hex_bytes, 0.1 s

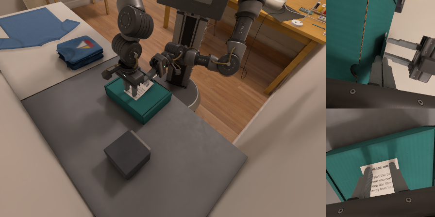R -82 538 453, 0 100 0, -76 0 65, 34. L -26 540 525, -62 26 -74, -17 -96 -20, 0. Base. Camera 625, 8 82 57, 99 -10 0

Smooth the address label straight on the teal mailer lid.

8027FF81A800800800B14800800800800800800FE6800800800
